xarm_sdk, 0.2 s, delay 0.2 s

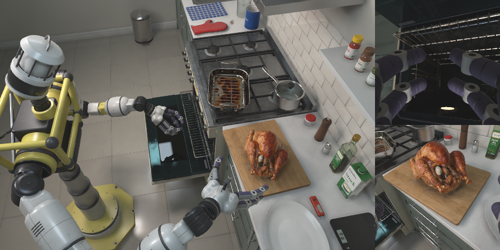R 950 -381 1149, 63 67 -39, 72 -70 -4, 202, tips 30 -117 234, 29 117 234, -29 116 235, -29 -117 235. L 703 398 598, 76 -24 -60, 29 96 -1, 39, tips 29 32 235, 29 -32 235, -29 -32 235, -29 32 235. Camera 694 -1031 2351, 3 63 -77, 100 -9 -3
right.set_servo_cartesian([949.6, -381.5, 1149.4, -173.8, -67.1, 40.2])
right.set_gripper_position(850)
right.move_thumb(29.7, -116.9, 234.4)
right.move_index(29.5, 116.7, 234.4)
right.move_middle(-29.5, 116.3, 234.9)
right.move_ring(-29.5, -116.8, 234.6)
left.set_servo_cartesian([703.2, 397.9, 597.8, -179.0, 53.3, 163.8])
left.set_gripper_position(166)
left.move_thumb(29.5, 32.5, 235.0)
left.move_index(29.5, -32.4, 234.5)
left.move_middle(-29.5, -32.1, 234.6)
left.move_ring(-29.5, 32.4, 234.8)

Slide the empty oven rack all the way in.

right.set_servo_cartesian([949.6, -381.2, 1149.1, -173.8, -67.1, 40.2])
right.move_thumb(29.7, -117.1, 234.9)
right.move_index(29.5, 116.9, 235.0)
right.move_middle(-29.5, 116.4, 235.3)
right.move_ring(-29.5, -116.4, 234.4)
left.set_servo_cartesian([714.9, 436.8, 509.7, -167.2, 49.1, 181.6])
left.set_gripper_position(167)
left.move_index(29.5, -32.8, 234.7)
left.move_middle(-29.5, -32.5, 234.7)
left.move_ring(-29.5, 32.8, 234.9)
